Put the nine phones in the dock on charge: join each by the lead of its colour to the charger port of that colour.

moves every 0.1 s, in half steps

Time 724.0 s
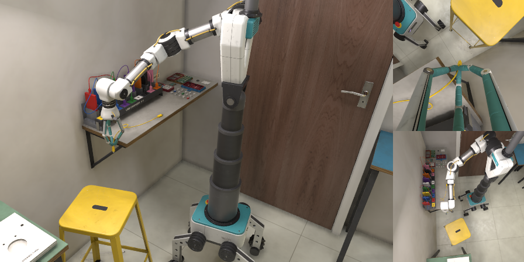C531 R408730594500600500400500502000t500494701i504504701m495504701e473622649

hold
hold
hold
hold
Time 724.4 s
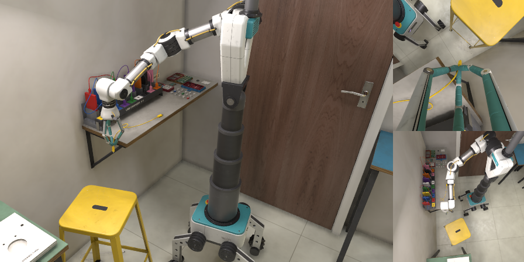C531 R408730594501600500400501502000t500494701i504504701m495504701e473622649

hold
hold
hold
hold
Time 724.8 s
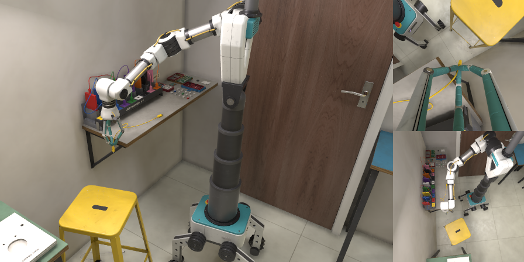C531 R408730594500600500400500502000t500494701i504504701m495504701e473622649

hold
R504478496504498508500t500515494i482488491m518489491
R506456494510496516500t500522491i474484487m526485487
R510428494515496526500t500525489i470481483m530482484
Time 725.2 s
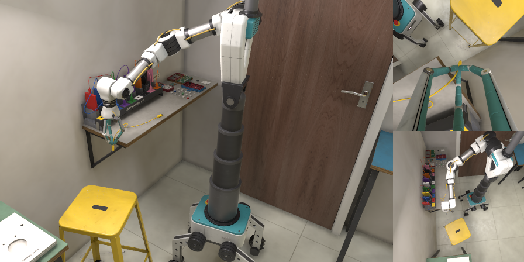C531 R408728594497600502400497501000t500495700i503503701m495503701e472621652

R514408498519494532500i470481483e487444548
R516392508519492530500e487434552
R513384522515492524500t500519493i477485489m522487489e487428552
R511384538512492514500t500513495i484489493m515490493
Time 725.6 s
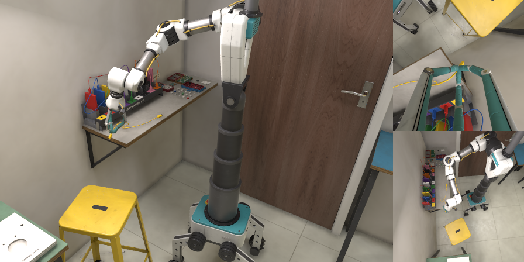C531 R408713595481598511402481496000t500495700i503504701m496503701e470611661

R509384548506492506500
R507386558504492500500
R507388562500490494500e510426570
R504388564500490492500
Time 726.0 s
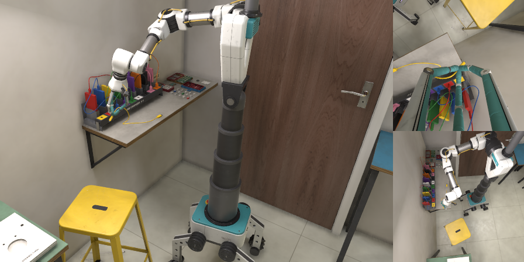C531 R409692606476596513403478490000t500495700i503503701m495503701e471599673

R504390564500490492500
R504390564500492492500
R506390564500492492500
R506390564498492492500e527434559
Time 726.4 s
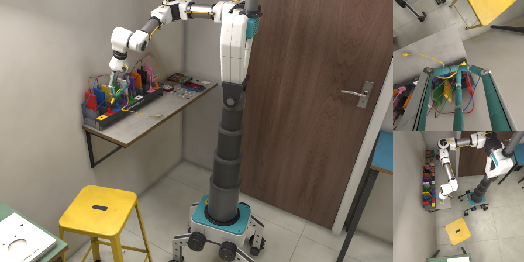C531 R410673617480597511403482485000t500495700i503503701m495503701e475587684

R504390564500490492500
R498392568502490492500
R490400574504492492500
R476414581508492492500
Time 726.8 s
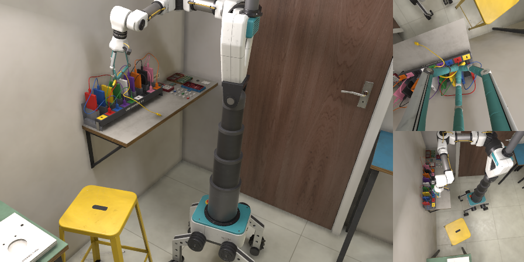C531 R410656629483598511403486479000t500495700i503503701m495503701e480577692

R462430587512492490500
R446450591516494490500e498466490
R432470590520494492500
R424488588524496493500
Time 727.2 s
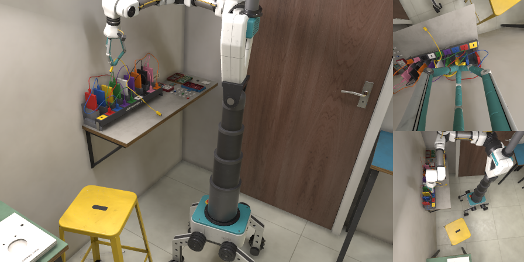C531 R403646645488598517404493475000t500495700i503503701m495503701e481571692

R422504586526496495500t500515495i482488492m517490492
R430534574522496497500t500517493i480487490m520488490
R445564561518498496500t500519492i477485488m522487489
R465588539512498498500t500521491i475484486m525485487e481550474
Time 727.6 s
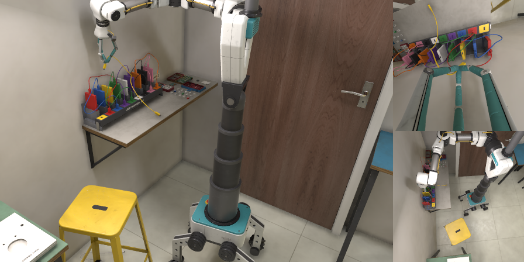C531 R391651659491595529404500472000t500495700i503503701m495503701e476574685

R484596520t500519492i477485488m522487489e486548482
R494584504t500517493i480487490m519488490
R500566498502500502500t500514495i484489493m516490493
R500536498
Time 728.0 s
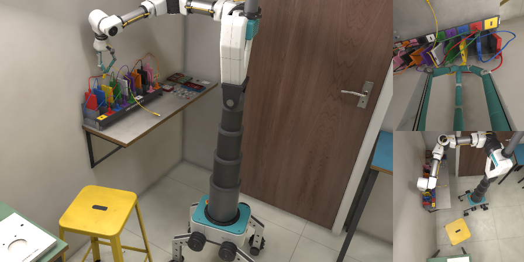C531 R388666662492594532404501472000t500495700i503503701m495503701e474581683

hold
R502504498
hold
hold
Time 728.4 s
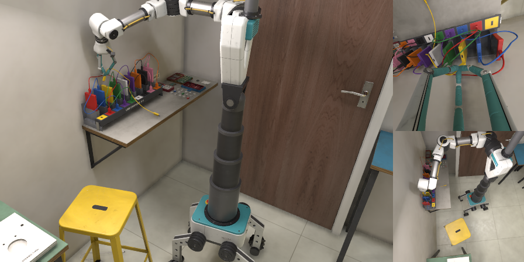C531 R388668662491594532404501472000t500495701i503503701m495503701e474582683

hold
hold
hold
hold
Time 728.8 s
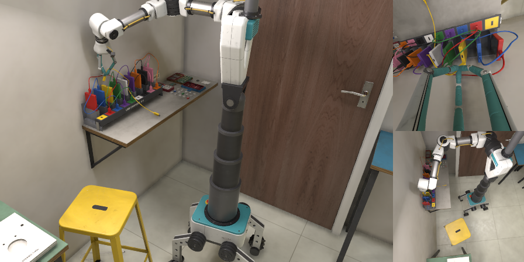C531 R388668662491594532404501472000t500495701i503503701m495503701e474582683

hold
hold
hold
hold
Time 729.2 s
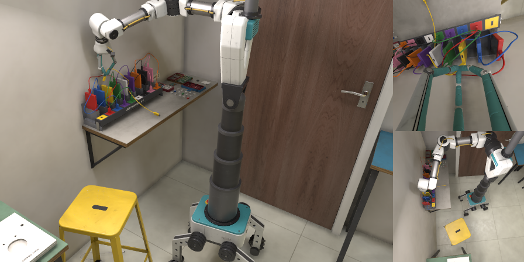C531 R388668662491594532404501472000t500495701i503503701m495503701e474582683

hold
hold
hold
hold
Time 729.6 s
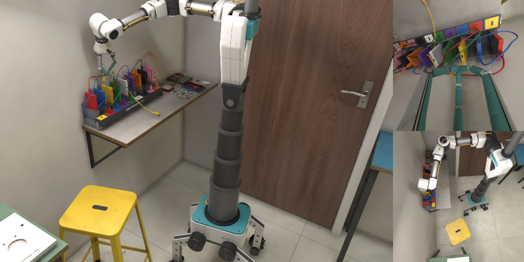C531 R388668662491594532404501472000t500495701i503503701m495503701e474582683

hold
R506496496502490508500
R514496496504476516500
R522494497505460528500
